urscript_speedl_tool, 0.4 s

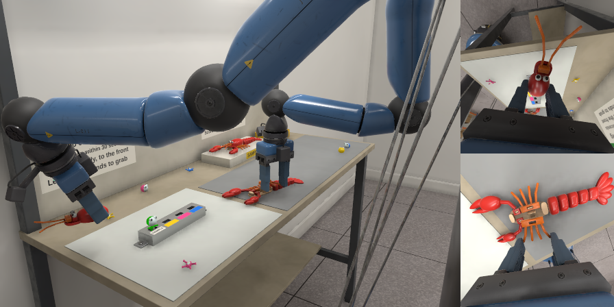R 117 384 976, 0 100 0, 85 0 53, 53. L -273 319 684, 26 89 36, -62 -13 78, 37. Base. Camera 428, 0 29 96, 100 1 0

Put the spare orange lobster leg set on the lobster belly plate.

speedl(in_tool([0.003, 0.012, 0.025, 0.00, -0.01, -0.24]), a=5) # right
rq_move(117) # right
speedl(in_tool([0.000, 0.000, 0.000, 0.00, 0.00, 0.00]), a=5) # left
rq_move(183) # left
set_base([0.000, 0.000, 0.000])
